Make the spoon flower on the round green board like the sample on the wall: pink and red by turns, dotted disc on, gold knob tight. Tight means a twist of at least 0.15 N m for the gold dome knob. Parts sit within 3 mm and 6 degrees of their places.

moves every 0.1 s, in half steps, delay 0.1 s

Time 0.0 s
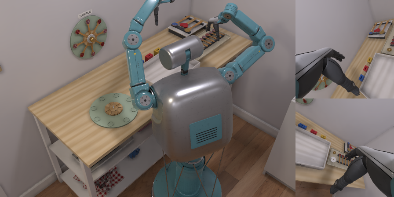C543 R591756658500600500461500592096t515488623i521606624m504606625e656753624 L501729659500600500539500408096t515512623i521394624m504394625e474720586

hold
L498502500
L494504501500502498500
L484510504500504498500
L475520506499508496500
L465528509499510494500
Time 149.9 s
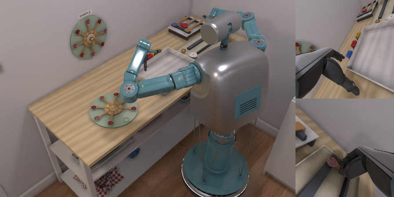C543 R627823774500600500570500571006t515536624i524555625m507558625e653759699 L486789632500600500526500403096t515512623i521394624m504394625e470768545

R499466496500490500500
R495452489500480500500m499494497
R480434462500462500500e563454486
R465422433498448500500
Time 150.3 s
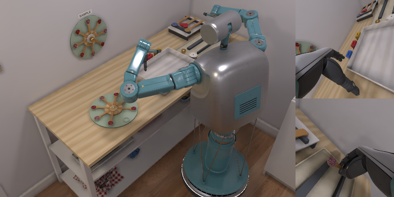C543 R625812771500600500558500581005t515536624i524555625m507557625e661752697 L486789632500600500525500403096t515512623i521394624m504394625e470768545

R457434410498444500500
R454460406498446500500
R463482425498460500500
R476492452498474500500
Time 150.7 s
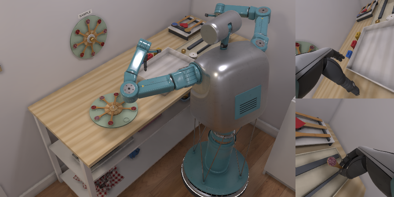C543 R616802753500600500525500597005t515536624i524555625m507557625e674747693 L486789632500600500526500403096t515512623i521394624m504394625e470768545

R488498478
R496500493
hold
hold
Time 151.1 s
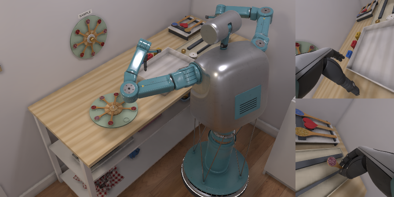C543 R615802750500600500520500598005t515536624i524555625m507557625e676747693 L486789632500600500526500403096t515512623i521394624m504394625e470768545

B500501501
B499505505
B499512513
B498522523
B496531532
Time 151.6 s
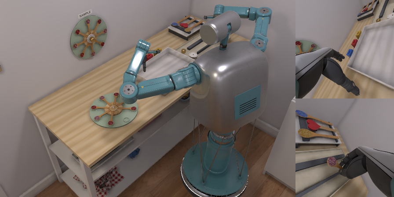C543 R607802748500600499517501598005t515536624i524555625m507557625e666747692 L481788627500600500528500404096t515512623i521394624m504394625e467768536

B494540541
B493547549
B492553556
B491558562
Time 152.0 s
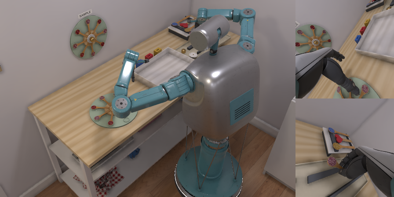C543 R575802737500600499506501600005t515536624i524555625m507557625e643747689 L463788602500600500539500408096t515512623i521394624m504394625e460768513

B490563566
B489565568
B489566570
R502500500500498502500 B489566570
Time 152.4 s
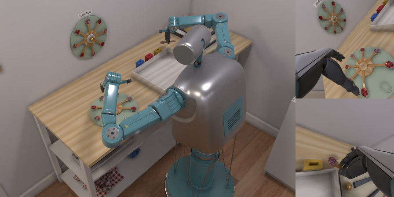C543 R514802704501600500484501599005t515536624i524555625m507557625e586747670 L436789548500600500559500419096t515512623i521394624m504394625e454767454

B489564568
B490561565
B491557561
B492553555
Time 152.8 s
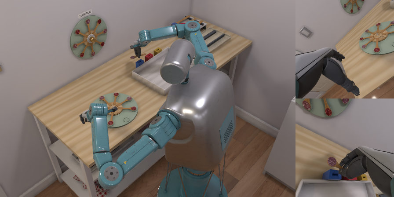C543 R467802662500600500463500593005t515536624i524555625m507557625e546748645 L423789493500600500574500433096t515512623i521394624m504394625e460767406

B493546549
B495538541
B496530532
B498522522
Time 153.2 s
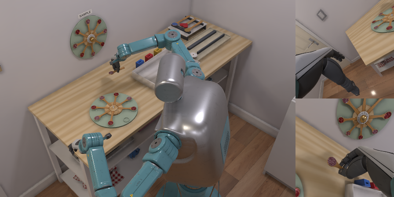C543 R441802629500600500450500586005t515536624i524555625m507557625e523748625 L421789455500600500583500444096t515512623i521394624m504394625e469767377

B499512513
hold
hold
hold
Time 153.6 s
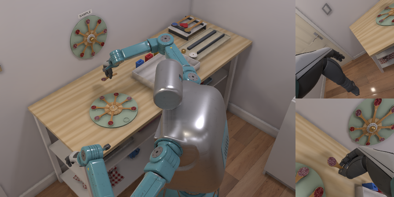C543 R435802621500600500447500585005t515536624i524555625m507557625e519748621 L422789447500600500585500447096t515512623i521394624m504394625e470767372

Rt503514496
hold
hold
hold
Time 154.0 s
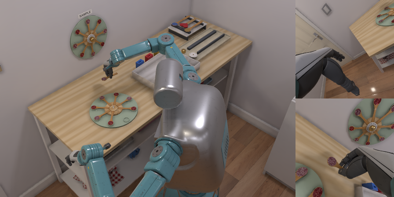C543 R435802621500600500447500585005t516536624i524555626m507557625e519748621 L421789447500600500585500447096t515512623i521394624m504394625e470768372

hold
R505500486
R511502468500496500500
R520504441498478500500
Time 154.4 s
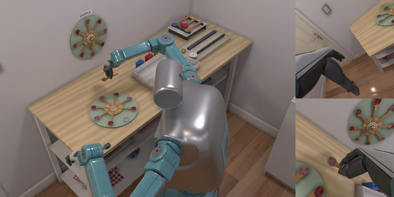C543 R436802618500600500446500584005t516536625i524555626m507557625e519748621 L421789447500600500585500447096t515512623i521394624m504394625e470768372

R527508417499454502500
R535514394498424500500
R540518381496400501500e551514516
R541524376496390501500e547512513
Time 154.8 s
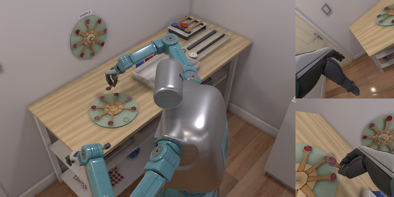C543 R443805596499600498412500547005t516536625i524555626m507557625e528750624 L421789447500600500585500447096t515512623i521394624m504394625e470768372

R541530374496388499500e527516508
R541540376496388499500e507512502
R537550385494390500500
R529556410496410499500
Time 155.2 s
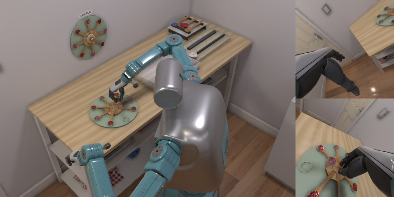C543 R452813570502600497405501468005t516536625i524555626m507557625e530753625 L422789447500600500585500447096t515512623i521394624m504394625e470767372

R517558438496436499500
R510548467498464499500
R505532486
R501516498
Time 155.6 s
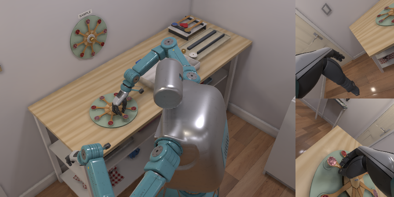C543 R454823562503600496420501440005t516536625i524555626m507557625e525756624 L421789447500600500585500447096t515512623i521394624m504394625e470767372

hold
hold
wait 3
R500500502
hold
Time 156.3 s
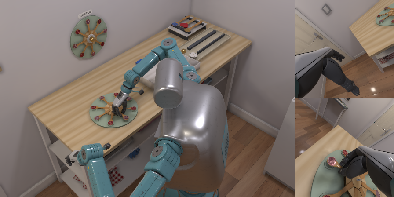C543 R455823562504600496419501441005t516536625i524555626m507557625e525756624 L421789447500600500585500447096t515512623i521394624m504394625e470767372

hold
hold
R500502500500498500500
R500504500500496500500
R500506500
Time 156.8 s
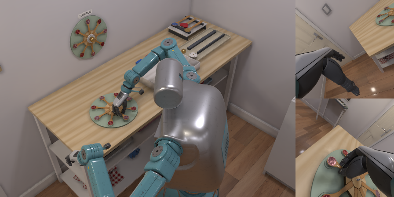C543 R455824562504600496420501440005t516536625i524555626m507557625e525757624 L421789447500600500585500447096t515512623i521394624m504394625e470767372

R500508500500498500500
hold
hold
hold
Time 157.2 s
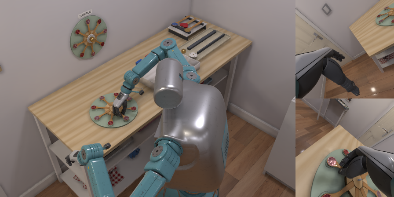C543 R455825562504600496421501439005t516536625i524555626m507557625e525757624 L421789447500600500585500447096t515512623i521394624m504394625e470767372

R500502500t501507498i499497499m500497499
Rt500501500i500499500m500499500
Rt500499500i500501500m500501500
Rt500498500i500501500m500502500
Rt500498500i500502500m500503500
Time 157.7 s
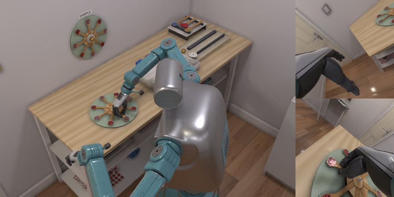C543 R455825562504600496421500439008t516534625i524556626m507558625e524757624 L421789447500600500585500447096t515512623i521394624m504394625e470767372

Rt500498500i500503500m500503500
Rt500493500i500510500m500508500
Rt500488499i500515499m500513500
R500492500t500484499i500518499m500517500
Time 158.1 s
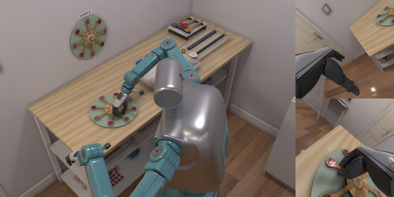C543 R455825562504600496421501439019t515530625i524563626m507564625e524757624 L421789447500600500585500447096t515512623i521394624m504394625e470767372

R498476499t500482500i500518500m500518500
R486438495503506503500t500482500i500518500m500518500
R475406490505512505500m500511500e490458494
R455414485505512505500e465454482
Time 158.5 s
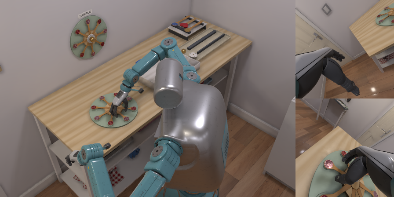C543 R453816561502600497419500441061t515509625i524585626m507586625e524752623 L421789447500600500585500447096t515512623i521394624m504394625e470768372

R444446481505510503500e451462477
R459474485e463482483
hold
hold
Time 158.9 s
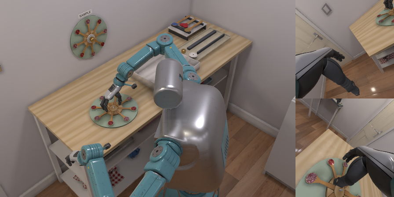C543 R444806558500600500416500446069t515505624i524589625m507589625e517747620 L421789447500600500585500447096t515512623i521394624m504394625e470768372

hold
hold
hold
B500498498
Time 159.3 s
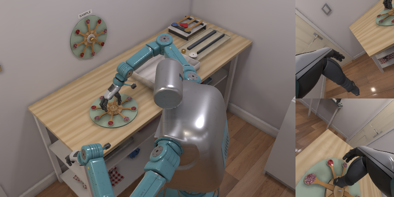C543 R444805558500600500416500446069t515505624i524589625m507589625e517748620 L421789447500600500585500447096t515512623i521394624m504394625e470767372

B501491491
B502482481
B502472471
B502463462
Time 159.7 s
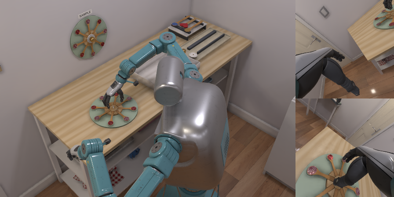C543 R449806571500600500413500451069t515505624i524589625m507589625e526748629 L421789461501600500582500442096t515512623i521394624m504394625e466767384

B503456454
B503449447
B503443441
B503439436
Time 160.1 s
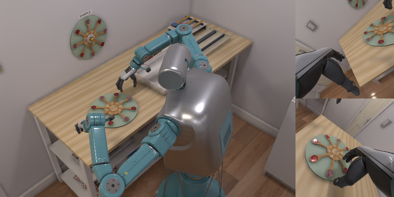C543 R470806608500600500406500465069t515505624i524589625m507589625e555748653 L425789504501600500572500430096t515512623i521394624m504394625e457767421

B502436433
R500500500 B502433431
B502432430
B503434430
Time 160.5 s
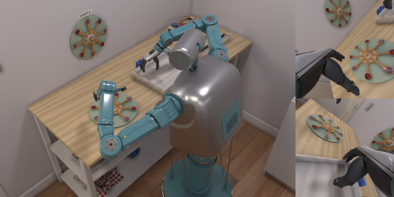C543 R507806651500600500401500486069t515505624i524589625m507589625e599748677 L440789559501600500555499417096t515512623i521394624m504394625e454767471

B503436432
B502439436
B502444442
B503450448
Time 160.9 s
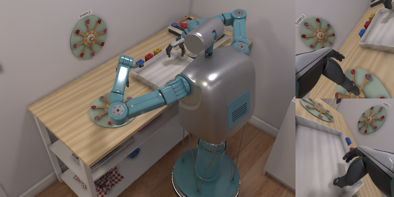C543 R544806680500600500400500504069t515505624i524589625m507589625e634748688 L462789601500600500539499408096t515512623i521394624m504394625e458767507

B503457455
B502465463
B502474472
B501483481
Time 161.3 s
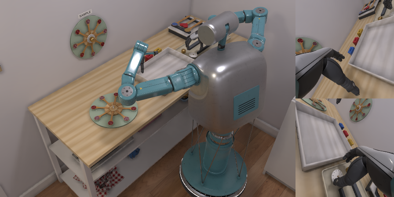C543 R576806698500600500402500518069t515505624i524589625m507589625e672748693 L484788631500600500526500404096t515512623i521394624m504394625e469767543

B501492491
hold
hold
hold
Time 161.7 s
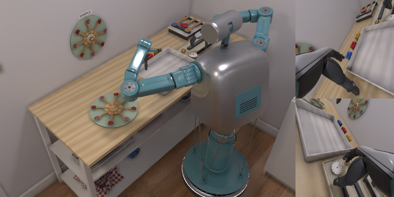C543 R580806699500600500402500519069t515505624i524589625m507589625e676748694 L487789634500600500525500403096t515512623i521394624m504394625e471767547

hold
R480524509500506500500
R461548518500512500500
R459556518500512500500
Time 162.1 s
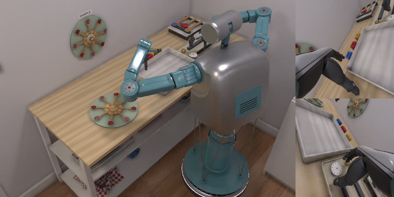C543 R576811701500600500403500523069t515505624i524589625m507589625e670749695 L486789634500600500525500403096t515512623i521394624m504394625e470767546

R470546514500510500500
R485526506
hold
R500500502
